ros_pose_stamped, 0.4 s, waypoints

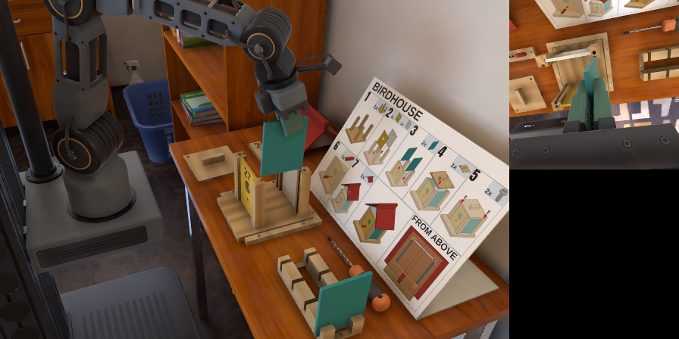R 442 -237 247, 29 -1 -96, -1 -100 1, 5. Base. Camera 82 -907 678, 32 75 -58, 92 -39 0
pose: {position: {x: 0.4423, y: -0.2373, z: 0.2469}, orientation: {x: 0.989, y: -0.003, z: 0.145, w: 0.007}}
gripper: {position: 0.0051}
base: {forward: 0.0000, left: 0.0000, turn_left: 0.000}

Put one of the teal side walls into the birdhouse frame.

pose: {position: {x: 0.4423, y: -0.2389, z: 0.2379}, orientation: {x: 0.990, y: -0.004, z: 0.141, w: 0.001}}
gripper: {position: 0.0005}
